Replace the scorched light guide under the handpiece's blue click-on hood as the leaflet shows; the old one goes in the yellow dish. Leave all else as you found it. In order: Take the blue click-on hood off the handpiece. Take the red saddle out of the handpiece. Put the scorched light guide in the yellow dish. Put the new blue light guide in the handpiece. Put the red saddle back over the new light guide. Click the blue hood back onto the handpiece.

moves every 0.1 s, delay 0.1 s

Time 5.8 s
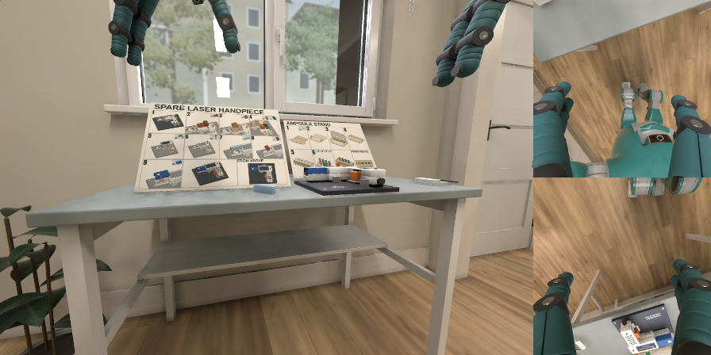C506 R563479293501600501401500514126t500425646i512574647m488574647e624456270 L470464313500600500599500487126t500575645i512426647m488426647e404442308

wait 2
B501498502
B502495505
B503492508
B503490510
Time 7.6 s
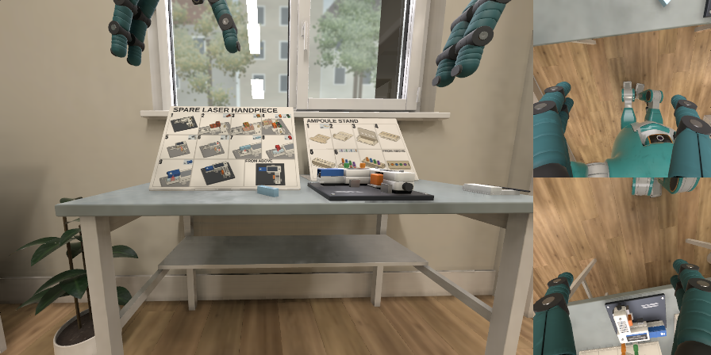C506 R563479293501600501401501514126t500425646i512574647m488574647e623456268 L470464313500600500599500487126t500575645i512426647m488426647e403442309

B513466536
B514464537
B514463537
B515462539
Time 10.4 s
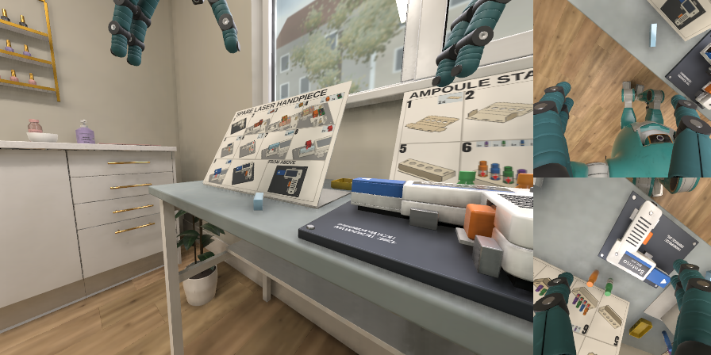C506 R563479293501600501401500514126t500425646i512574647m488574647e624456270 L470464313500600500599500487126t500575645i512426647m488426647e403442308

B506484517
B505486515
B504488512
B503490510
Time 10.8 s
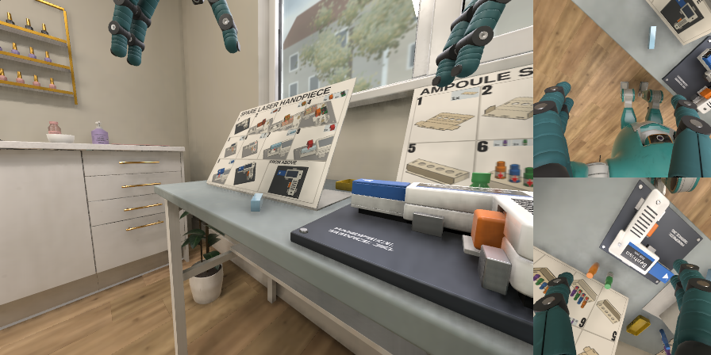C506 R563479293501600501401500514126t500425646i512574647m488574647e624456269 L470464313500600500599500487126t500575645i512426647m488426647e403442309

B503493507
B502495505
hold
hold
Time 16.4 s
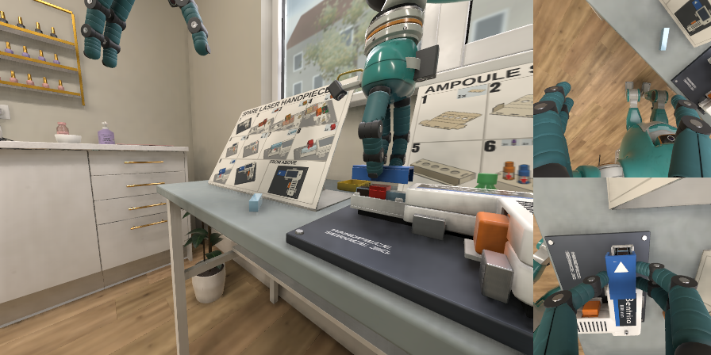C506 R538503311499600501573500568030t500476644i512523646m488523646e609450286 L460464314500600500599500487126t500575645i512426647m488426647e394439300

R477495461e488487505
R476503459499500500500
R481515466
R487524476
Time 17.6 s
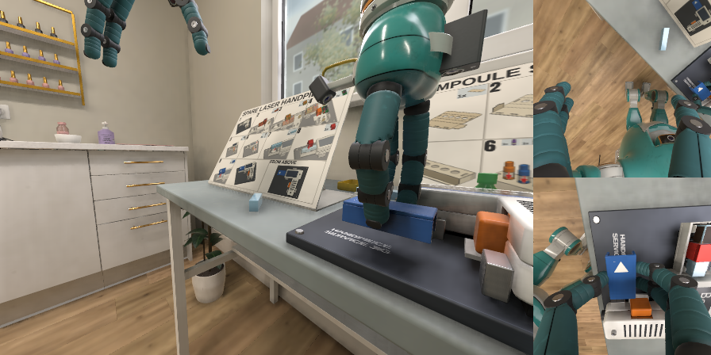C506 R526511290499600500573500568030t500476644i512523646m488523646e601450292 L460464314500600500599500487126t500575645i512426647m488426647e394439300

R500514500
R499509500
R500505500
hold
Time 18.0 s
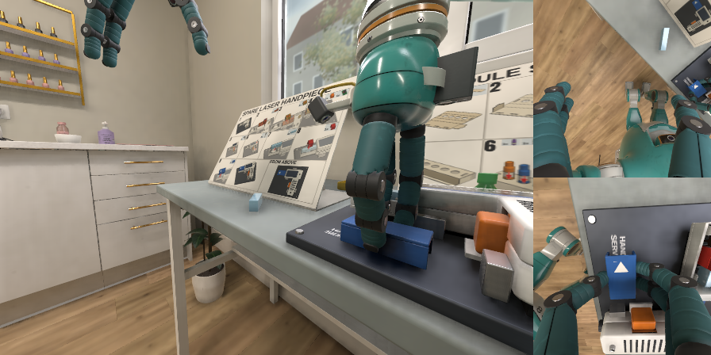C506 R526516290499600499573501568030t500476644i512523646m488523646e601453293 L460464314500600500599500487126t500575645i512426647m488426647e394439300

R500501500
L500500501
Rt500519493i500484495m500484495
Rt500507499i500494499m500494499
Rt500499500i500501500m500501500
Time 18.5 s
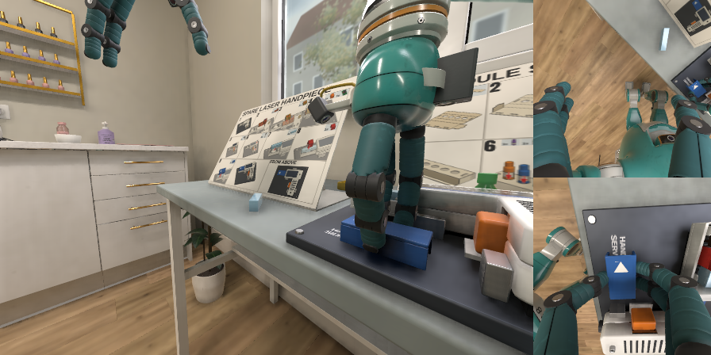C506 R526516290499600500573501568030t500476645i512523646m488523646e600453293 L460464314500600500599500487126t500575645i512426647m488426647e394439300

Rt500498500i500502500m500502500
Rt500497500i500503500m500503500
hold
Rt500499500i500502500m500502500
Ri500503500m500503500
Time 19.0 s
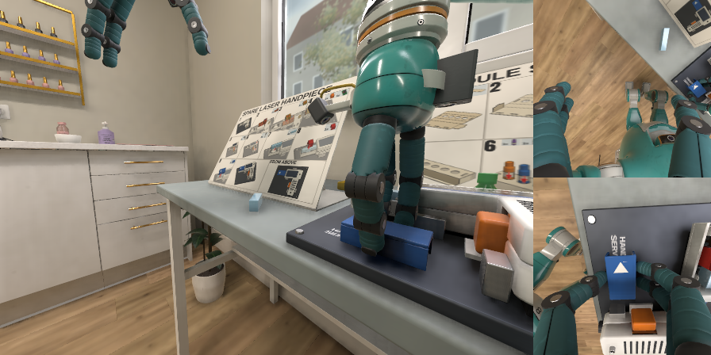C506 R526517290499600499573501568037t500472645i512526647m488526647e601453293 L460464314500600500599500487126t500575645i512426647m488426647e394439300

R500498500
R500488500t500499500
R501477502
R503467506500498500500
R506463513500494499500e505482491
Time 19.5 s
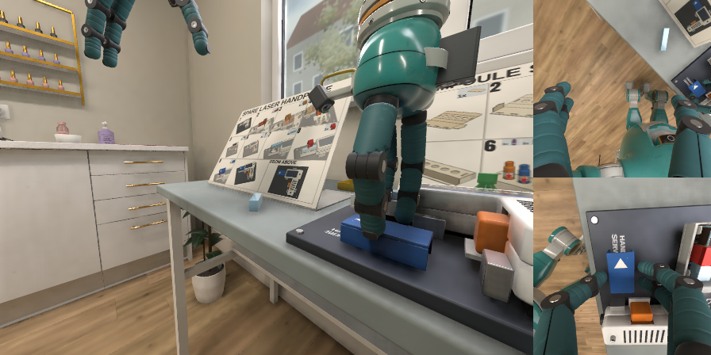C506 R526512290499600499573501568040t500471645i512528647m488528647e601450292 L460464314500600500599500487126t500575645i512426647m488426647e394439300

R512471527500489500500e509490490
R518483539500484500500
R521493543501483500500
R520499539501484499500
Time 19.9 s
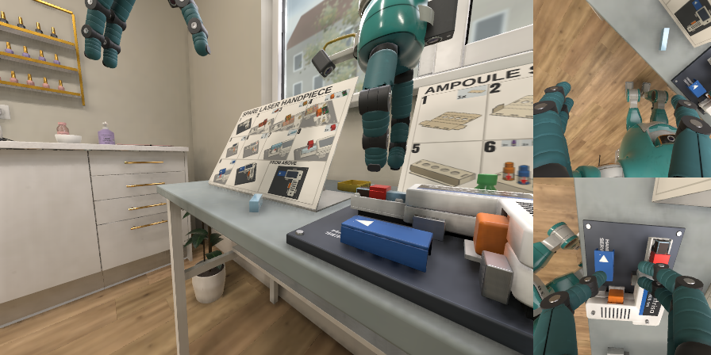C506 R531500301499600499562501579040t500471645i512529647m488528647e605447289 L460464314500600500599500487126t500575645i512426647m488426647e394439300

R513504526501489499500
R506508513500494500500
R502506505501497500500
hold
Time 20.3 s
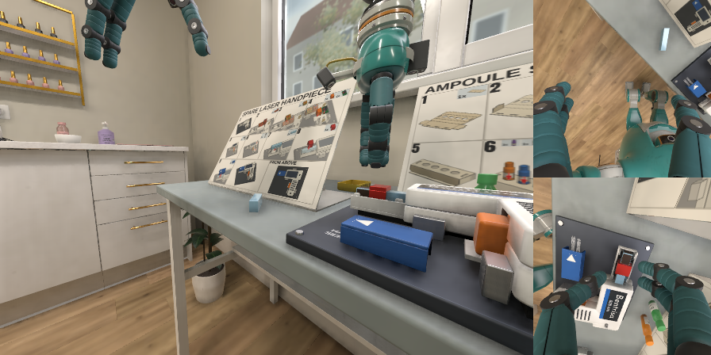C506 R537501313500600499547501588041t500471645i512529647m488528647e607451288 L460464314500600500599500487126t500575645i512426647m488426647e394439300

R500500500
hold
R500501500
R500508499
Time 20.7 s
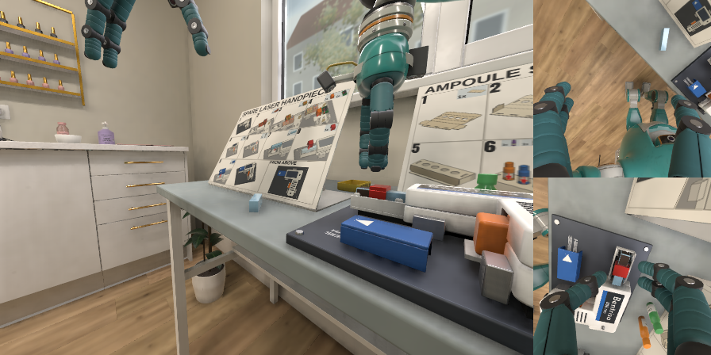C506 R537501313500600500546500589041t500471645i512529647m488528647e607451288 L460464314500600500599500487126t500575645i512426647m488426647e394439300

R500515498499501500500
R500517498
R500515499
R500510500
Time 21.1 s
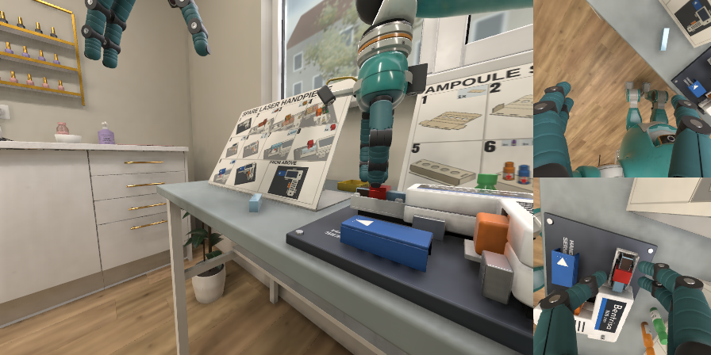C506 R537507312500600499547501588041t500471645i512529647m488528647e607453288 L460464314500600500599500487126t500575645i512426647m488426647e394439300

R500506500
hold
R500501500
hold
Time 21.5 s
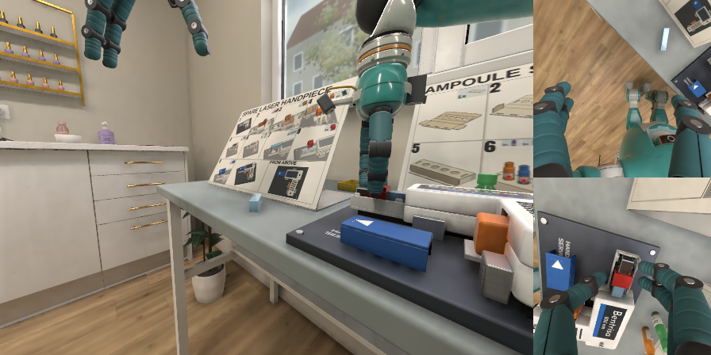C506 R537509312500600499547500588041t500471645i512529647m488528647e608455289 L460464314500600500599500487126t500575645i512426647m488426647e394439300

hold
Rt500506501m500495500
Rm500496501
Rt500506501m500496501
Rt500507500m500495501
Rt500506500m500494500
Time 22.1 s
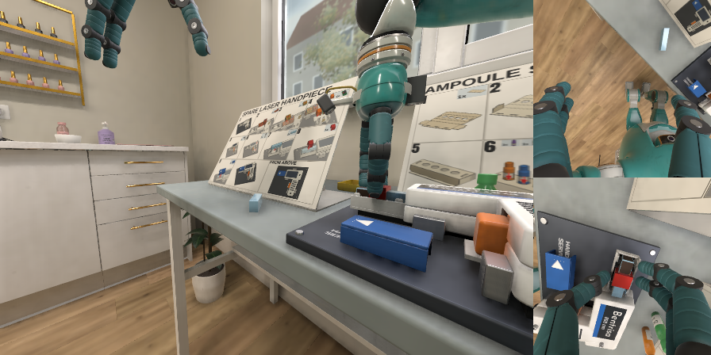C506 R537509312500600499547500588033t500476646i512529647m488525647e608455289 L460464314500600500599500487126t500575645i512426647m488426647e394439300

Rm500494499
Rm500493499
Rt500502499m500493499
Rt500503499
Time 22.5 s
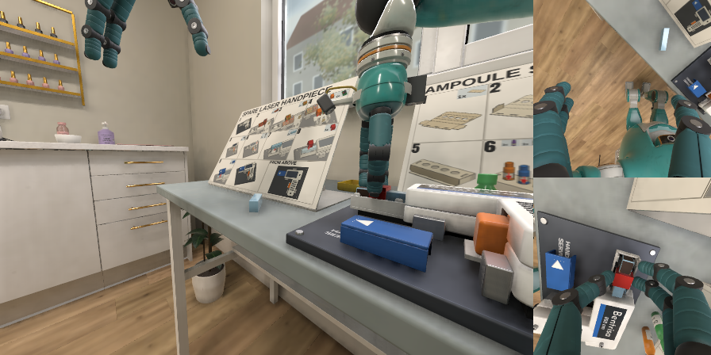C506 R537509312500600499547500588026t500481646i512529647m488520647e608455289 L460464314500600500599500487126t500575645i512426647m488426647e394439300

Rt500505498m500493498
Rt500506497m500491497
Rt500507497
Rt500508497
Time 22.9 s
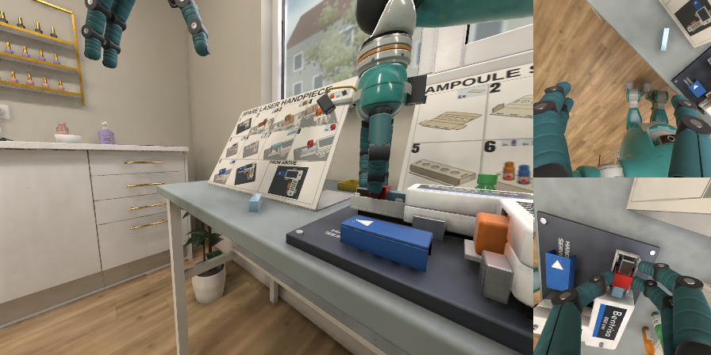C506 R537509313500600499547500588024t500482646i512529647m488518648e608455289 L460464314500600500599500487126t500575645i512426647m488426647e394439300

R500498500
R500496500
R499493500
R499489500e499490498
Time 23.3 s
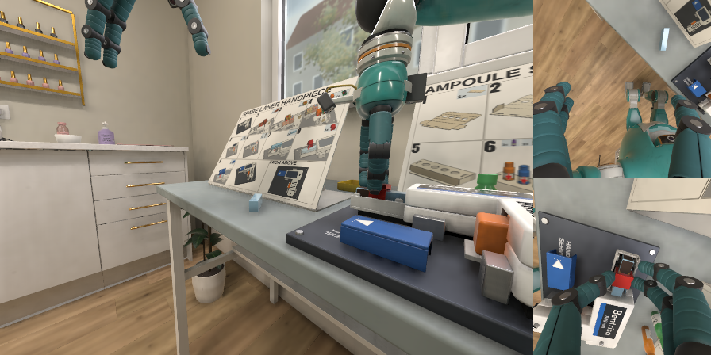C506 R537509312500600499547500588024t500483645i512529647m488518648e608455289 L460464314500600500599500487126t500575645i512426647m488426647e394439300

R500483500e499487497
R498479499e497489499
R485482492
R470488485
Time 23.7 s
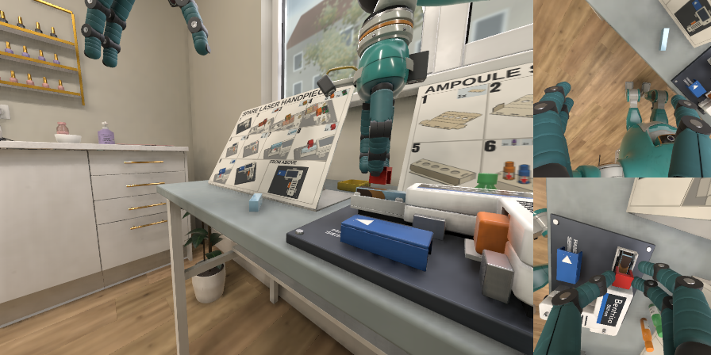C506 R537502312500600500547500588024t500483645i512529647m488519648e607450288 L460464314500600500599500487126t500575645i512426647m488426647e394439300

R460495480
R458503479
R466515482
R477524487
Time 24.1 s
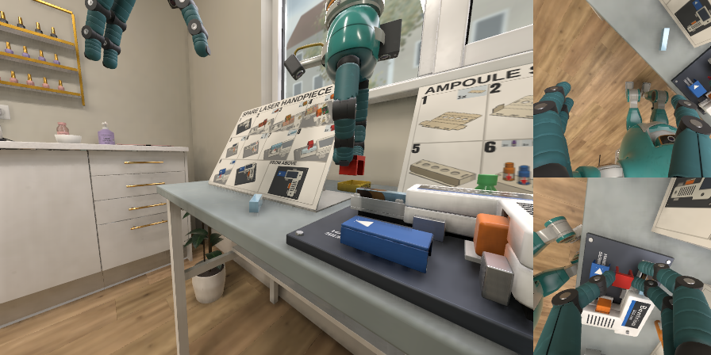C506 R522500305500600500547500588024t500483645i512529647m488519648e595448295 L460464314500600500599500487126t500575645i512426647m488426647e394439300

R488524493
R496518497
R499509500
R500503500
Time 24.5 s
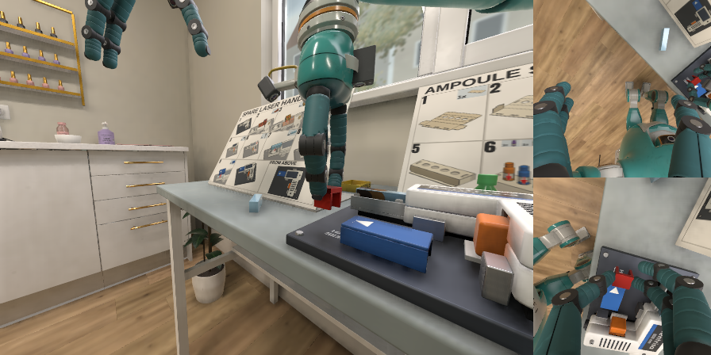C506 R515509301500600500547500588024t500483645i512529647m488519648e589452299 L460464314500600500599500487126t500575645i512426647m488426647e394439300

hold
hold
R500507500502498498500
R499514500503497497500
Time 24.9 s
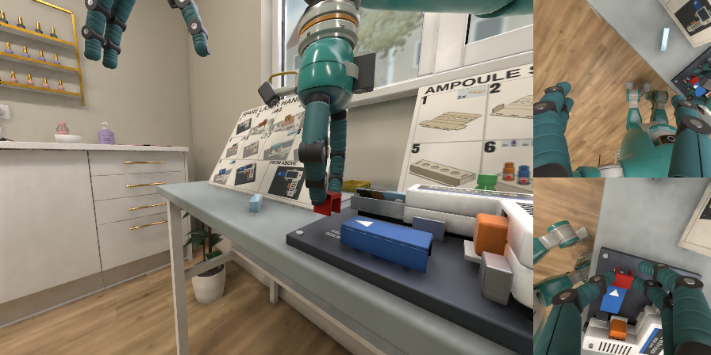C506 R515510301500600500547500588024t500483645i512529647m488519648e589452299 L460464314500600500599500487126t500575645i512426647m488426647e394439300

R499514500502498498500e495501502
R501509500e498501501
R501504501
hold
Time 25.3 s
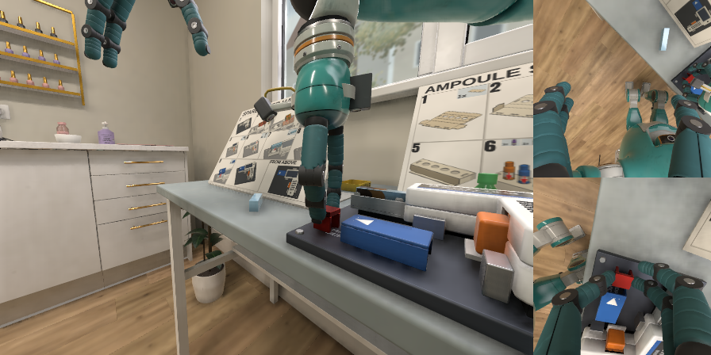C506 R515515301503600502545496589024t500483645i512529647m488519648e588453300 L460464314500600500599500487126t500575645i512426647m488426647e394439300

R500500500500500499500
hold
hold
Rt500493500m500505500
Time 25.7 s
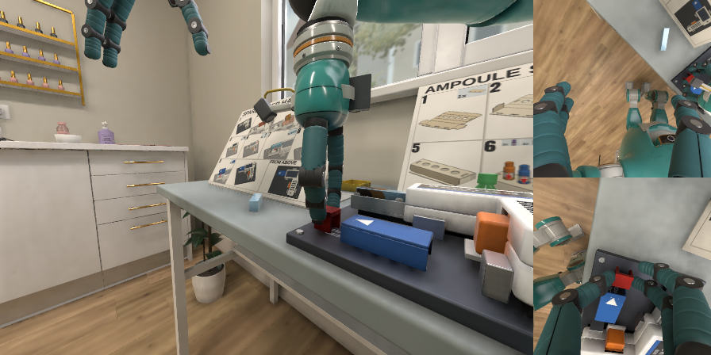C506 R515515301504600503545496589024t500483645i512529647m488519648e587453300 L460464314500600500599500487126t500575645i512426647m488426647e394439300

Rt500495499m500504499
hold
Rt500493500m500505500
Rt500491501m500506500
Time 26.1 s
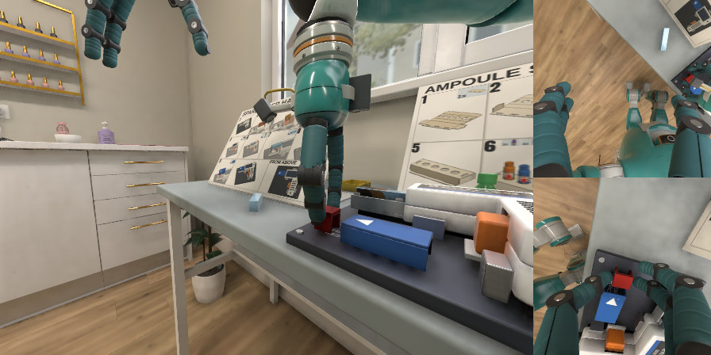C506 R515515301504600503545496589030t500478644i512529647m488522647e587453300 L460464314500600500599500487126t500575645i512426647m488426647e394439300

Rm500506500
Rm500505500
hold
hold
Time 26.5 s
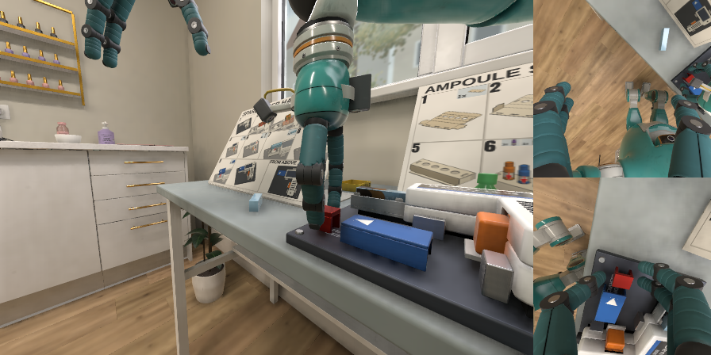C506 R515515301504600503545496589042t500470645i512529647m488529647e587453300 L460464314500600500599500487126t500575645i512426647m488426647e394439300

hold
R499489500
R500477500500501500500
R507468503501504500500
R517468507500507500500
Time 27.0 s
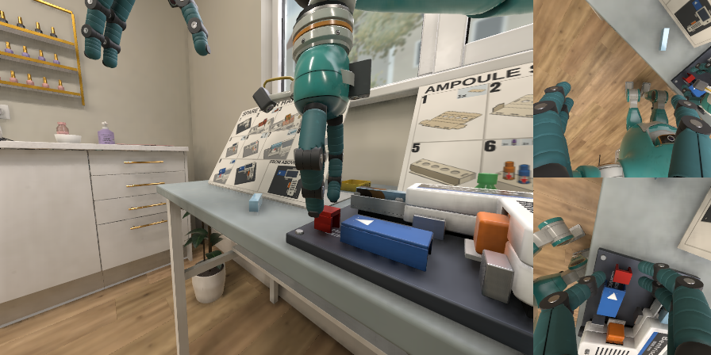C506 R515510301504600503545496589042t500470645i512529647m488529647e587451300 L460464314500600500599500487126t500575645i512426647m488426647e394439300

R530478514500513501500
R541489519501517501500
R543497519501518501500
R538500516500516501500e529500479
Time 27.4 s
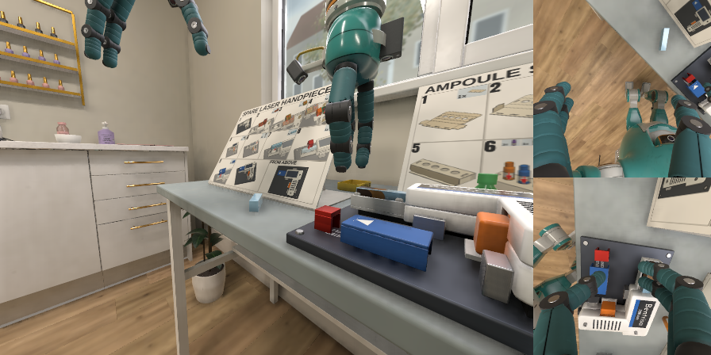C506 R527500307503600503560496580042t500470645i512529647m488529647e599447293 L460464314500600500599500487126t500575645i512426647m488426647e394439300

R524504511500510500500
R512506506500505499500
R504505502
hold
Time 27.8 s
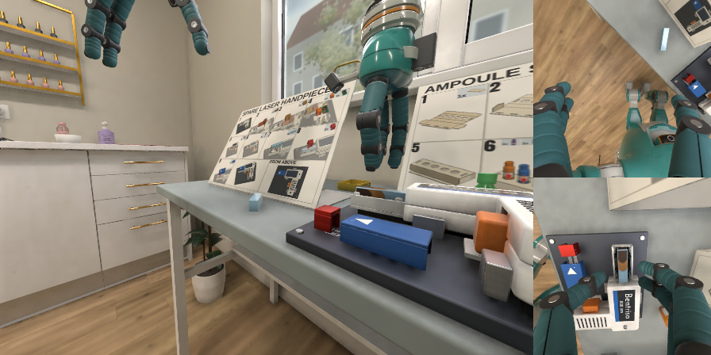C506 R538501312503600502572496569042t500470645i512529647m488529647e607448287 L460464314500600500599500487126t500575645i512426647m488426647e394439300

R500501500
hold
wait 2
R500508499t500504500i500495500m500494500
R500516499501501501500
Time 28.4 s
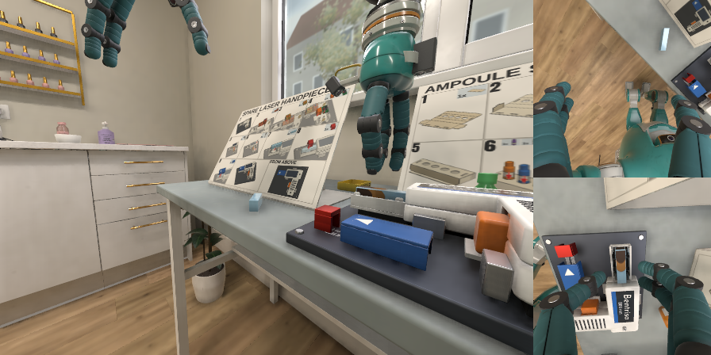C506 R539502312503600502573496569042t500470645i512529647m488529647e607448287 L460464314500600500599500487126t500575645i512426647m488426647e394439300

R500518500t500504500i500495500m500494500
R500515500500500500500t500504500i500495500m500494500
R500511500t500504500i500495500m500494500
R500506500t500504500i500495500m500494500
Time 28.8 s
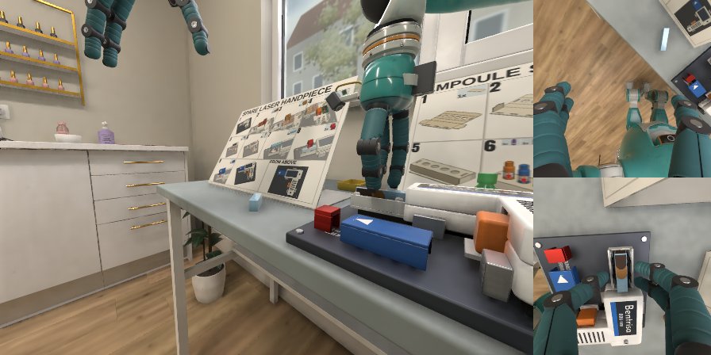C506 R539509312503600503573496568032t500474645i512523647m488523647e608451287 L460464314500600500599500487126t500575645i512426647m488426647e394439300

R500503500t500504500i500495500m500494499
R500501500t500504500i500495500m500494499
Rt500504500i500495500m500494500
Rt500504500i500495500
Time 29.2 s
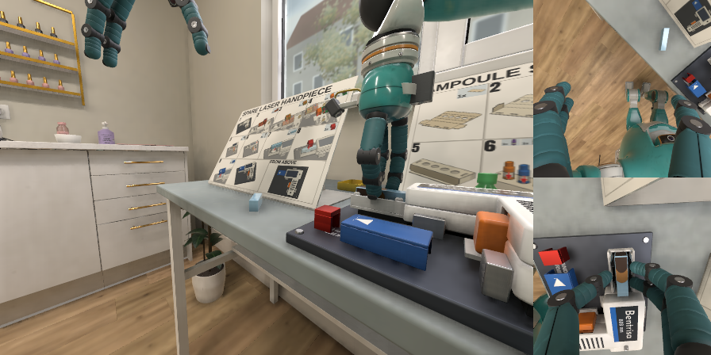C506 R539510312503600503573496568021t500479645i512517647m488516646e608452288 L460464314500600500599500487126t500575645i512426647m488426647e394439300

Rt500504500i500495500m500501500
Rt500504500i500495500
Rt500504500i500500499
Rt500502499i500496498m500496499
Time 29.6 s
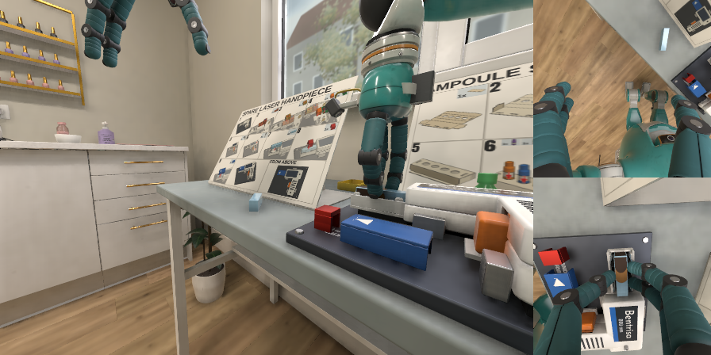C506 R539510312503600503573496568014t500483646i512515647m488515647e608452287 L460464314500600500599500487126t500575645i512426647m488426647e394439300

Rt500508497i500492497m500491498
Rt500513494i500487495m500487496
Rt500514494i500487495
Rt500515494m500489496
R500499500
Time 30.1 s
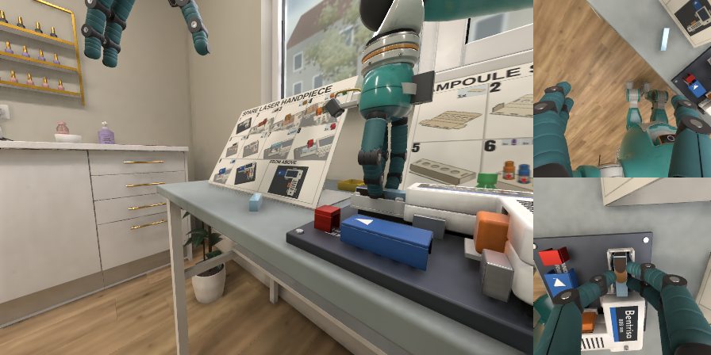C506 R539510312503600503573496568011t500484645i512512646m488512646e608452287 L460464314500600500599500487126t500575645i512426647m488426647e394439300

R500495500
R500490500i500490496
R499483500
R499479500
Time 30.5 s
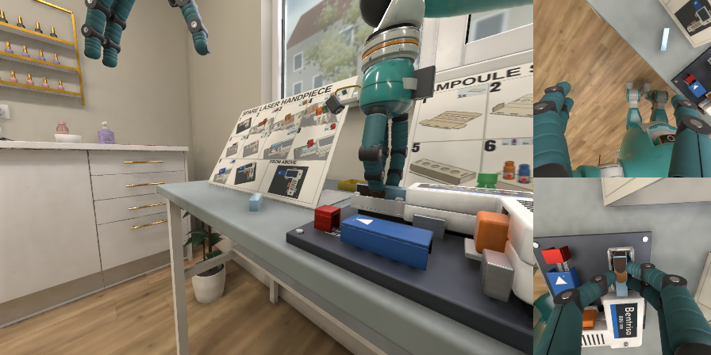C506 R539508312503600503573496568011t500484645i512512646m488512646e608451287 L460464314500600500599500487126t500575645i512426647m488426647e394439300

R499478499
R500480500
R500487500
hold
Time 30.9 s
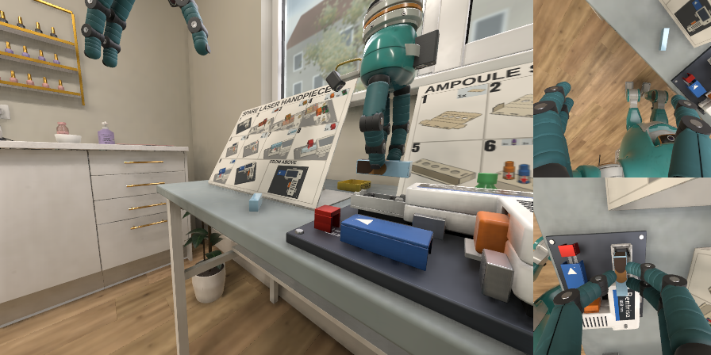C506 R539499311503600503573496568011t500484645i512512646m488512646e607448286 L460464314500600500599500487126t500575645i512426647m488426647e394439300

hold
hold
R505493505500496500500
R511485512499491500500
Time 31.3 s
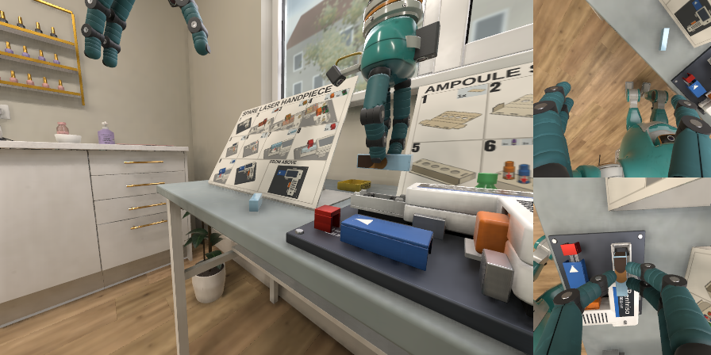C506 R539498311503600503573496569011t500484645i512512646m488512646e607447286 L460464314500600500599500487126t500575645i512426647m488426647e394439300

R518475519499486501500
R523469525499482501500e506493492
R526467528499480500500e503492494
R525467531499479500500e498494499
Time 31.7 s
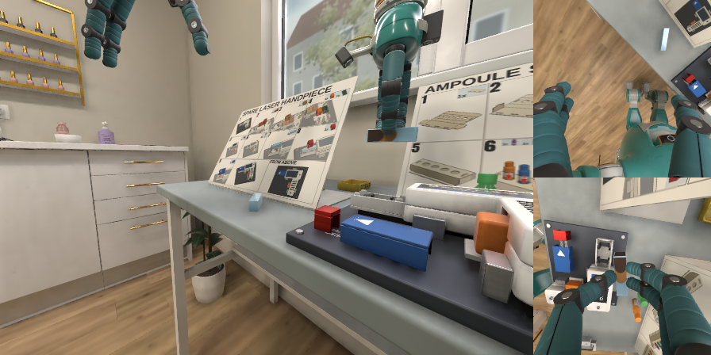C506 R547487320501600502555498583011t500484645i512512646m488512646e609446284 L460464314500600500599500487126t500575645i512426647m488426647e394439300

R525470533499478501500e494490501
R524473536499477501500e490488503
R523478539500476500500e485486506
R522484543500476500500e481490510
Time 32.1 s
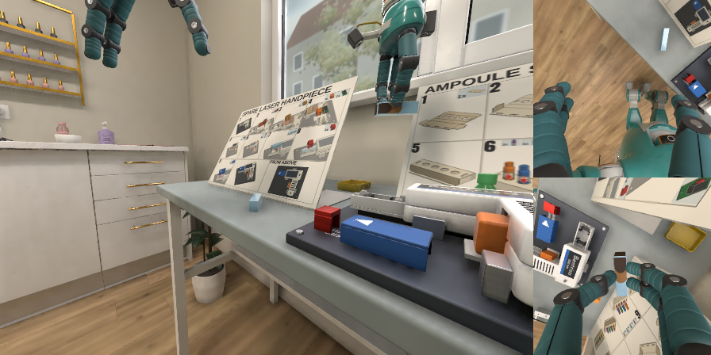C506 R558474335499600499525501597011t500484645i512512646m488512646e607441284 L460464314500600500599500487126t500575645i512426647m488426647e394439300

R519493546501476501500e477497517
R516503548501476501500e473504520
R513515547502477501500e472508522
R509523544503478501500
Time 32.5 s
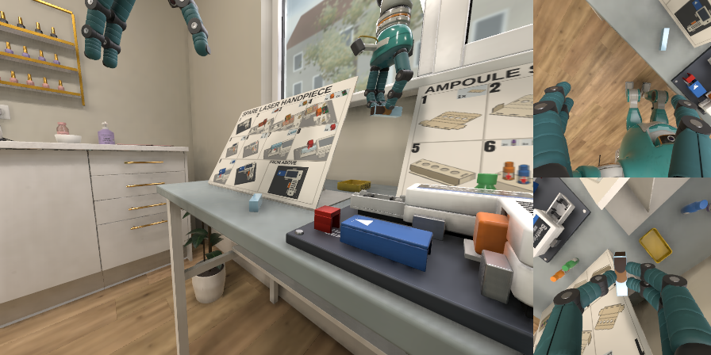C506 R566472355497600499490501600011t500484645i512512646m488512646e597440291 L460464314500600500599500487126t500575645i512426647m488426647e394439300

R504532540504479500500
R500539534505479499500
R494544526507478498500
R490546519509478498500
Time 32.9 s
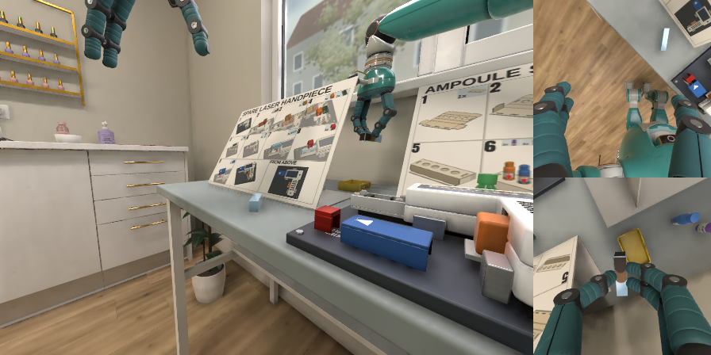C506 R567487370496600503460496592011t500484645i512512646m488512646e587447299 L460464314500600500599500487126t500575645i512426647m488426647e394439300

R488544513509480498500
R489539509508483497500
R491529506507487498500
R494518503505491499500
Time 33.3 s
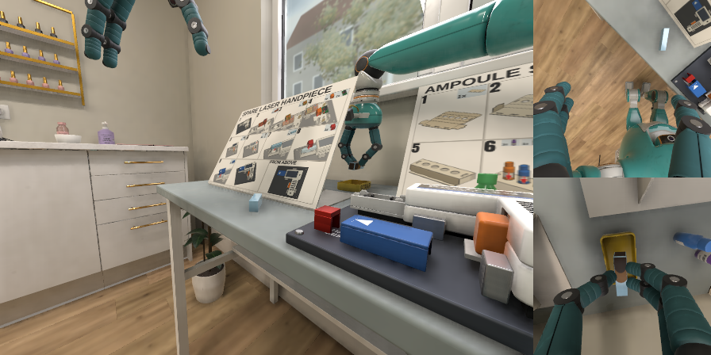C506 R563505376498599514436488576011t500484645i512512646m488512646e590457300 L460464314500600500599500487126t500575645i512426647m488426647e394439300

R497508501
hold
R500500500500500500500
R500500500
R500501500t500515493i500491497m500488495
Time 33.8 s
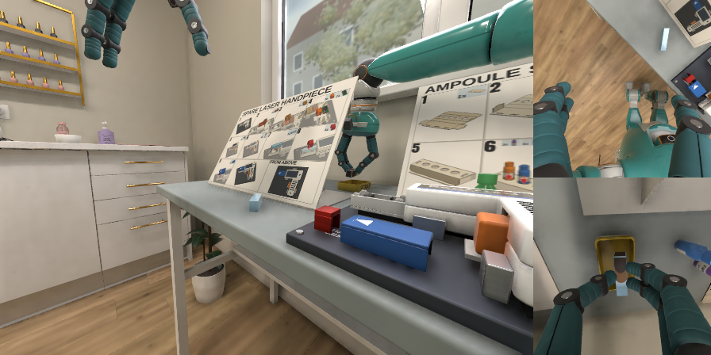C506 R562508377498599517431486571011t500484645i512512646m488512646e592459299 L460464314500600500599500487126t500575645i512426647m488426647e394439300

R503506499499500500500
R505512499498500499500
R504516500
R501516501499500500500
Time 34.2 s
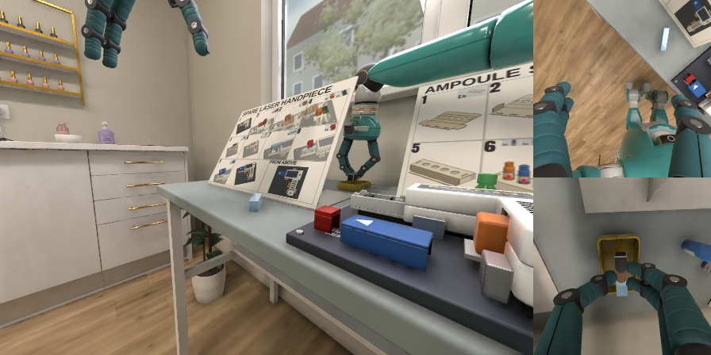C506 R563511377498599515431488572011t500485645i512513647m488512646e592461299 L460464314500600500599500487126t500575645i512426647m488426647e394439300

R500513501
R500508501
R500504500
hold
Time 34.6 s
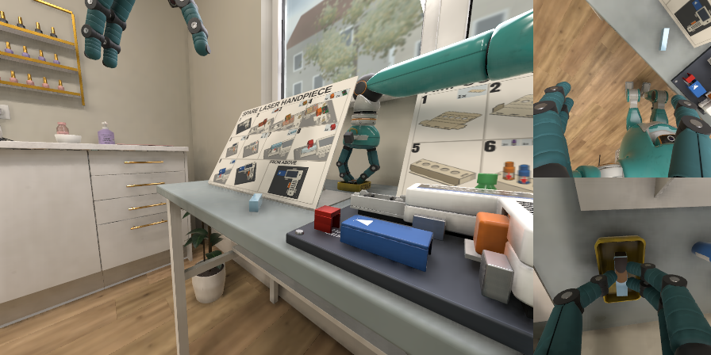C506 R563516377498599515431488572011t500485645i512513647m488512646e592464300 L460464314500600500599500487126t500575645i512426647m488426647e394439300

hold
hold
R500501500t500507497i500494498m500494497
Rt500499500i500499500m500499500
Rt500498500i500502500m500501500
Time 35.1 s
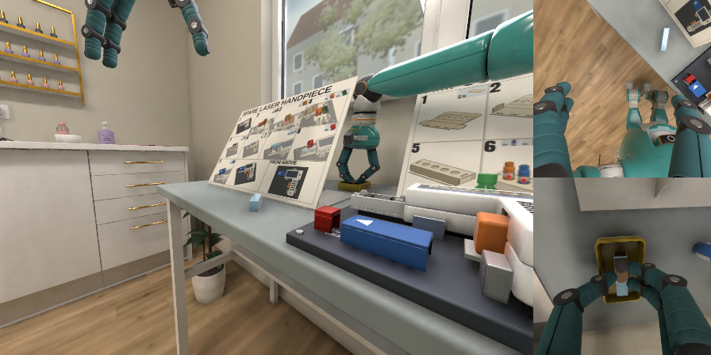C506 R563517377498599515431488572011t500485645i512513647m488513646e592464300 L460464314500600500599500487126t500575645i512426647m488426647e394439300

Rt500498500i500503500m500503500
Rt500497500i500504500m500504500
hold
Rt500497500m500502500
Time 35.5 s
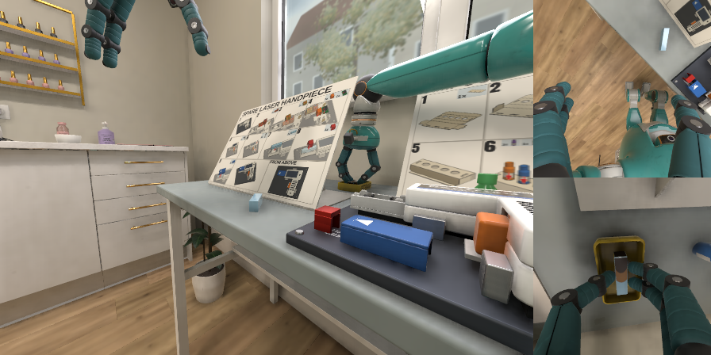C506 R563517377498599515431488572017t500482645i512516647m488516647e592464300 L460464314500600500599500487126t500575645i512426647m488426647e394439300

Rt500497500
R500496500i500502500
R500488499
R500480497i500503500m500502500
R501476496t500501501
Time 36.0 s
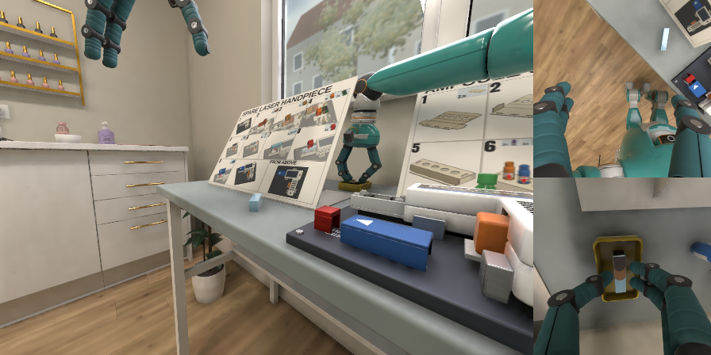C506 R563514377498599515431488572021t500479645i512518647m488517647e592463300 L460464314500600500599500487126t500575645i512426647m488426647e394439300

R501480497i500501500e500488499
R500490499t500501501e499491499
R500497500
hold
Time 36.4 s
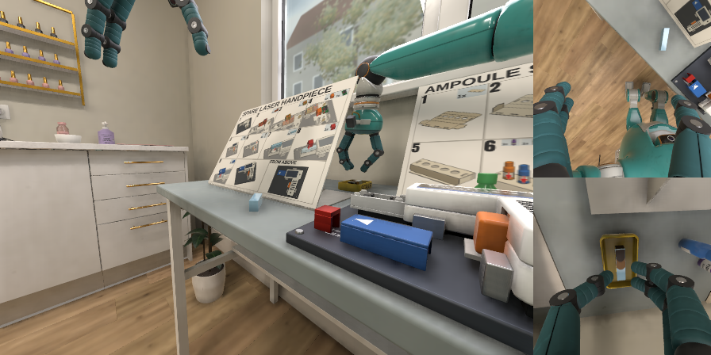C506 R563507376498599515431488572022t500480646i512520647m488519647e593458299 L460464314500600500599500487126t500575645i512426647m488426647e394439300

hold
R501490499497506501500t500492500i500507500m500508500
R502476498495512503500t500490500i500509500m500510500
R504462495492517504500
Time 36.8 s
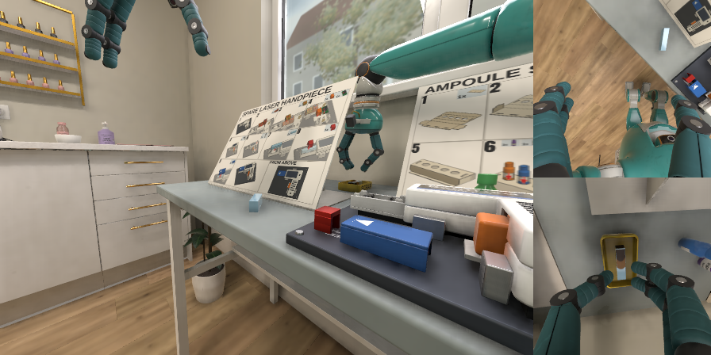C506 R563505375498599513434489574025t500479646i512521647m488520647e591458299 L460464314500600500599500487126t500575645i512426647m488426647e394439300

R506454490490520505500
R507453481490518504500i500502500
R509459471492512503500
R510468461495503502500e532485480
